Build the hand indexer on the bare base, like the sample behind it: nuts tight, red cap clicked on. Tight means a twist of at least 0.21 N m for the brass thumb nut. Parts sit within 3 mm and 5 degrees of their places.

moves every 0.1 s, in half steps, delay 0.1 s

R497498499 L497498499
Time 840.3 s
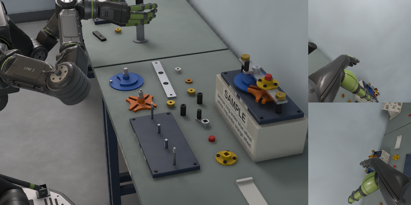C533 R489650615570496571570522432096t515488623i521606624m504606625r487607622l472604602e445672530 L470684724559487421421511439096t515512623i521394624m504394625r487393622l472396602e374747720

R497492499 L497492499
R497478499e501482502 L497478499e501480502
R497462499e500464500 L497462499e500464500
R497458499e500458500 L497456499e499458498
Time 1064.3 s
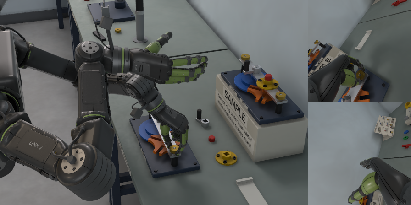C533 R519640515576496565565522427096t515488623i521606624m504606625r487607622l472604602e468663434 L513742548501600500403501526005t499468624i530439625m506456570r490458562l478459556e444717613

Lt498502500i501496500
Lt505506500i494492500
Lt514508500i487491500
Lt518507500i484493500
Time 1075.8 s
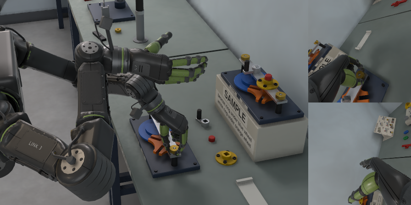C533 R518640514576496565565522427096t515488623i521606624m504606625r487607622l472604602e468663434 L513741548500600499404500526005t507470626i528443624m506456570r490458562l478459556e444717613

Lt493493498i502499500
Lt489497498i505494501
Lt492499498i504493501
Lt500502499i498491501
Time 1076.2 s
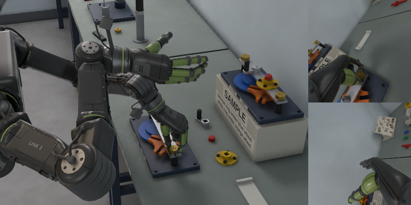C533 R519641515576496565565522427096t515488623i521606624m504606625r487607622l472604602e468663434 L514742548500600500403501526006t497468625i532438625m506456570r490458562l478459556e444717613

Lt510507500i490491500
Lt515508500i485492500
L496500501t499500500i501501500
Lt502501500i499500500m500500502r500501501
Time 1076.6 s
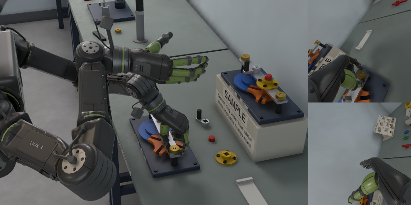C533 R519640515576496565565522427096t515488623i521606624m504606625r487607622l472604602e468663434 L513742548501600500404501526017t508475625i521429626m506456570r490458562l478459556e444717613

Lt506503500i495500500m500501504r500500502l501502503
Lt511503499
Lt508503499i496499500r500500502
Lt503504500i498497500m500500502
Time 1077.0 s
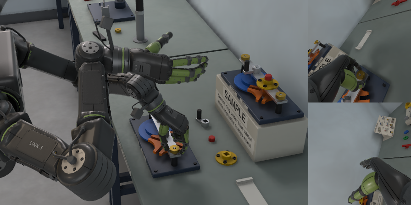C533 R519640515576496565565522427096t515488623i521606624m504606625r487607622l472604602e468663434 L514742548501600500404501526018t514477625i517429626m506457574r490458564l479461558e444717613

Lt500512502i501487502m499498516
Lt500521501i503479501m498486536r500501501
Lt501525500i506471499m499455547l500500501
Lt501523497i506480498m501441534
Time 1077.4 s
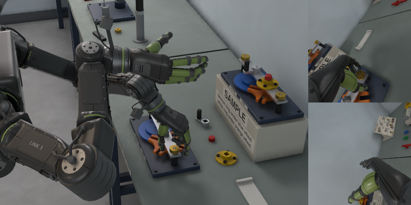C533 R519640515576496565565522427096t515488623i521606624m504606625r487607622l472604602e468663434 L513742548501600500404501526056t515496626i520407627m505444610r490459565l479461559e444717613

Lt500516497m500451515r500501501
Li502495499m502455508
L500502500500500500500m501487499
L497496499t500496501i500502500m501501499
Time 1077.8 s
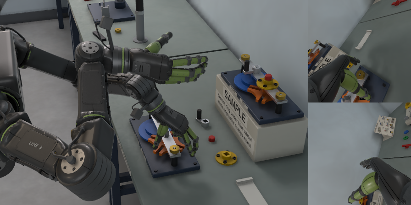C533 R519641515576496565565522427096t515488623i521606624m504606625r487607622l472604602e468663434 L514742548501600500403501526096t515512623i524396625m506392625r490460566l479461559e444717613

L498492501t500489502i500512501m500514500
L501490502t500486501i500511500
Lt500488500m500512500
L498496501t500491499i500507499m500512500
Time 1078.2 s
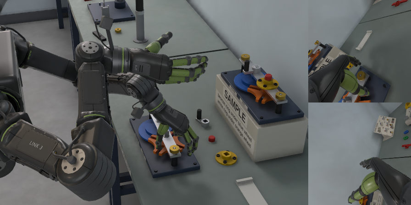C533 R519640515576496565565522427096t515488623i521606624m504606625r487607622l472604602e468663434 L514741548501600500404501526076t515498625i523408626m506406625r490460566l479461559e445716613

L498498501502500499500t500489500i500511500m500512500
Lt500486500i500512500m500512500
L497498502500500500500t500488500i500511500m500512500
Lt500501500i501500500m500501500
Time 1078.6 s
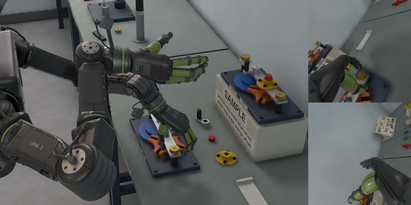C533 R519640515576496565565522427096t515488623i521606624m504606625r487607622l472604602e468663434 L514741548501600500404501526048t515484625i523421625m506421625r490460566l479461559e445716613

Lt500497500i500503500m500503500r500500499l500500499
Li500505500m500504500r500499500l500499500
Lt500496500i500505500m500505500
Lt500499500i500501500m500501500l500500501
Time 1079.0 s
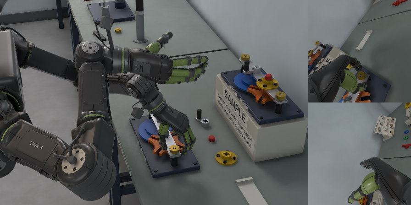C533 R519640515576496565565522427096t515488623i521606624m504606625r487607622l472604602e468663434 L514741548501600500404501526041t515482625i524426626m506426625r490459566l478461559e445716613

Lt500494499i500502499m500502499r500500499l501500500
Lt500499500i500501500m500501500r500501500
Lt500496499i500503499m500503499r500500499
Lt500501500i500500501m500500501r500500501
hold
Lm500499500
hold
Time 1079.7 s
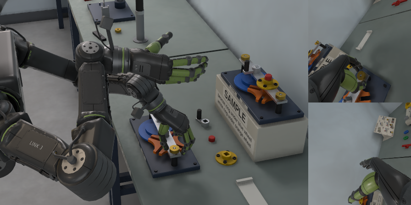C533 R519640515576496565565522427096t515488623i521606624m504606625r487607622l472604602e468663434 L514741548501600500404501526037t515479624i524427626m506427625r490460566l479461559e445716613

Li500501499
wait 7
Lt500496500i500504500m500504500
hold
Lt500496500m500504500
Lt500496500i500504500m500504500
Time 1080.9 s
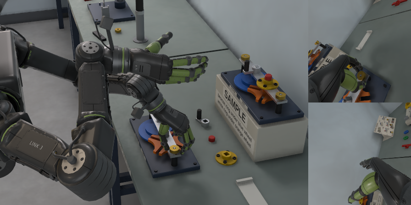C533 R519640515576496565565522427096t515488623i521606624m504606625r487607622l472604602e468663434 L514741548501600500404501526030t515476624i524431625m506431625r490460566l479461559e445716613

Lt500501500m500504500
Li500504500m500504500
Li500504500m500504500
Li500504500m500504500
Lt500499500i500499500m501500500
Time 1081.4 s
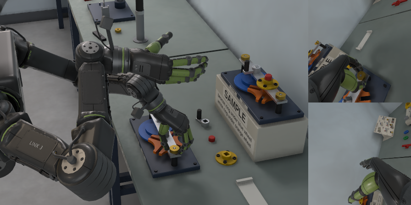C533 R519640515576496565565522427096t515488623i521606624m504606625r487607622l472604602e468663434 L514741548501600500404501526026t515478624i524436625m506436625r490460566l479461559e445716613

Lt501485497i499505498m500505498r500500498l500500499
Lt503473492i498511496m499511495r500500497l500500497
Lt503467488i498515495m499515493
Li498515495m499515493r500500497
Lt502474491i498514496m500514494r500500497l500500498
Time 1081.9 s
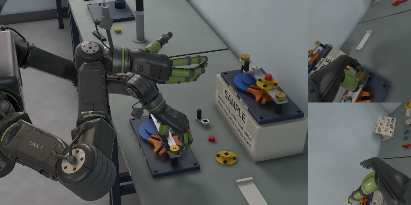C533 R519640515576496565565522427096t515488623i521606624m504606625r487607622l472604602e468663434 L514741548501600500404501526021t516473624i524437625m506436625r491460563l479461557e445716613

Lt501479494i498511497m499512496l501500498
Lr499500497l501499498
Lt501478493r499500497l500499498
L497498502500504500500m500511495l500500498
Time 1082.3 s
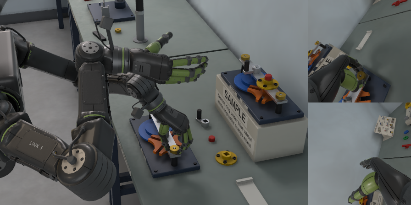C533 R519640515576496565565522427096t515488623i521606624m504606625r487607622l472604602e468663434 L514741548501600500404501526022t515474624i524438625m505437625r490460560l479460554e445716613

L497498502500514500500r500499497l500500498
L498498504500522500500t501477493m500512495l500499498
L497498502500526500500t501475492i498512496
L497498502500528500500t500477493i498511496m500511495r500499499
